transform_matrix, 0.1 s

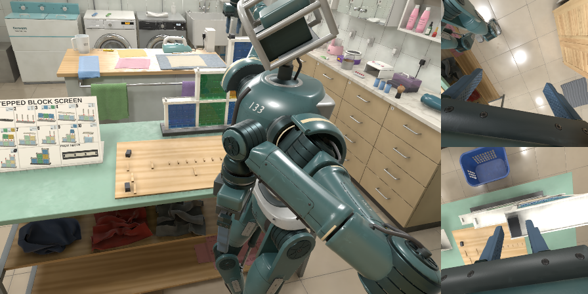R -46 -770 534, 1 -18 -98, -100 -3 0, 40. L 238 302 373, 0 -1 -100, 57 82 -1, 110. Base. Camera 408 738 855, -24 -81 -53, -97 24 7
right matrix: 0.032 -0.999 0.009 -0.046 -0.984 -0.033 -0.176 -0.770 0.176 -0.003 -0.984 0.534; gripper: 0.040
left matrix: -0.824 0.567 -0.001 0.238 0.567 0.824 -0.006 0.302 -0.003 -0.005 -1.000 0.373; gripper: 0.110
base: 0.000 0.000 0.000

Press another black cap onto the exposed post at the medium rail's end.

right matrix: 0.033 -0.999 0.008 -0.043 -0.984 -0.034 -0.175 -0.767 0.175 -0.002 -0.985 0.553
left matrix: -0.824 0.567 -0.001 0.238 0.567 0.824 -0.006 0.302 -0.003 -0.006 -1.000 0.373
